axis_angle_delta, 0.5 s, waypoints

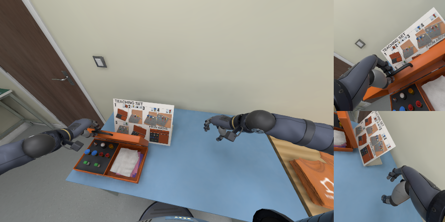R 421 -242 283, 0 -1 -100, 88 48 0, 51, tips 15 13 124, 24 80 125, 6 80 125, -10 40 66, -22 39 59. L 468 339 271, 29 -6 -96, -93 21 -30, 4, tips 16 -37 124, 24 -56 126, 6 -56 126, -10 -43 56, -22 -42 51. Base. Head -3 46. Camera 134 -4 752, 69 -4 -72, -5 -100 0

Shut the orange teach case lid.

right position: -0.2 0.0 0.1; rotation: 0.12 -0.99 -0.02 0.1; gripper: 5.2; thumb: 0.0 0.0 0.0; index: 0.0 0.0 0.0; middle: 0.0 0.0 0.0; ring: 0.0 0.0 0.0; little: 0.0 0.0 0.0
left position: -4.3 0.9 -1.5; rotation: -0.25 -0.97 0.00 5.9; gripper: 0.0; thumb: 0.0 -0.8 -0.2; index: -0.1 0.5 -0.2; middle: 0.0 0.4 -0.2; ring: 0.0 0.0 0.0; little: 0.0 0.0 0.0
base: 0.0 0.0 0.0
